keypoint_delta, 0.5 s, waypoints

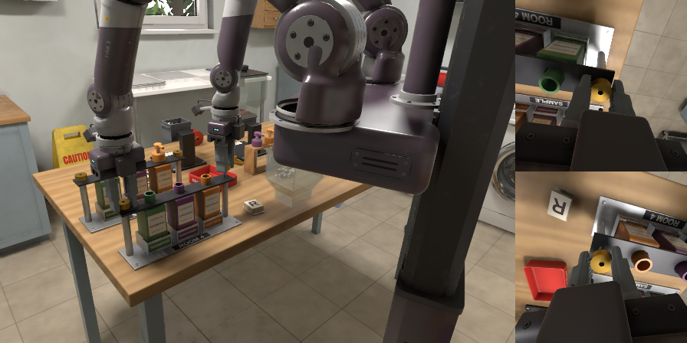R -70 365 866, 0 100 0, -38 0 -92, 27. L -270 381 684, 0 100 1, -74 0 -67, 27. Base. Camera 521, 1 40 92, 100 -3 0

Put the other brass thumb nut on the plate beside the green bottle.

R500514500498500494503500506 L500500501504500502495500494 B500500500
